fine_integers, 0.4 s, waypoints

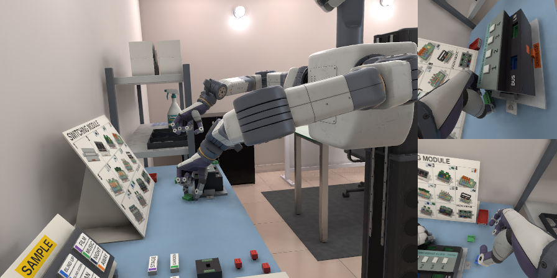R 516 -299 165, 13 48 -87, 97 -25 0, 33, tips 15 13 110, 15 80 111, 7 43 74, -9 40 66, -22 39 60. L 526 -59 15, 22 17 -96, -62 79 -1, 17, tips 15 -24 124, 16 -68 125, 7 -44 71, -10 -40 63, -21 -39 57. Base. Camera 560 860 351, -11 -98 -18, -99 12 -6
51597,-29856,16503,-21896,-16881,-5811,3331,1513,1331,10977,1529,8007,11067,651,4317,7379,-949,3987,6585,-2156,3936,5966,52590,-5893,1512,-9412,27127,1260,1733,1456,-2362,12426,1569,-6807,12523,666,-4383,7146,-963,-4037,6343,-2139,-3927,5700,0,0,0

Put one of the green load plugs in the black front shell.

51590,-29857,16465,-21895,-16880,-5811,3334,1509,1337,10978,1532,8003,11073,652,4316,7387,-950,3996,6546,-2145,3936,5976,54452,-4101,3544,-9418,27135,1245,219,1580,-3397,12232,1682,-5925,12337,668,-4387,6691,-958,-4032,5906,-1990,-3925,5451,-5,-3,-1
